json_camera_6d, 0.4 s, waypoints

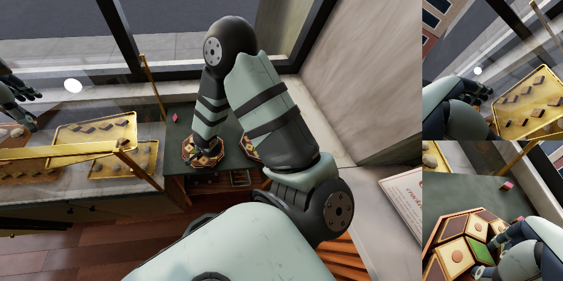R -59 42 676, -5 53 84, -40 -78 47, 15, tips 12 21 105, 13 59 106, 5 36 59, -8 34 53. L -353 -61 299, 0 53 85, 50 74 -46, 81, tips 13 10 103, 18 -89 104, 3 -89 105, -11 -90 102. Base. Head -30 58. Camera 615, 0 -53 -85
{"right": {"position": [-0.059, 0.042, 0.676], "rotation": [-0.914, 0.320, -0.251, -0.404, -0.783, 0.473], "gripper": 0.015, "thumb": [0.012, 0.021, 0.105], "index": [0.013, 0.059, 0.106], "middle": [0.005, 0.036, 0.059], "ring": [-0.008, 0.034, 0.053]}, "left": {"position": [-0.353, -0.061, 0.299], "rotation": [0.867, -0.423, 0.264, 0.499, 0.736, -0.458], "gripper": 0.081, "thumb": [0.013, 0.010, 0.103], "index": [0.018, -0.089, 0.104], "middle": [0.003, -0.089, 0.105], "ring": [-0.011, -0.090, 0.102]}, "base": [0.000, 0.000, 0.000], "head": [-0.522, 1.014]}

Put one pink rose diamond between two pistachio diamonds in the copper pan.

{"right": {"position": [-0.059, 0.040, 0.673], "rotation": [-0.917, 0.313, -0.248, -0.396, -0.786, 0.474], "gripper": 0.015, "thumb": [0.012, 0.020, 0.105], "index": [0.012, 0.058, 0.105], "middle": [0.005, 0.036, 0.062], "ring": [-0.008, 0.034, 0.055]}, "left": {"position": [-0.352, -0.061, 0.299], "rotation": [0.867, -0.423, 0.265, 0.499, 0.737, -0.457], "gripper": 0.081, "thumb": [0.013, 0.010, 0.103], "index": [0.018, -0.089, 0.104], "middle": [0.003, -0.089, 0.105], "ring": [-0.011, -0.090, 0.102]}, "base": [0.000, -0.001, 0.001], "head": [-0.522, 1.003]}
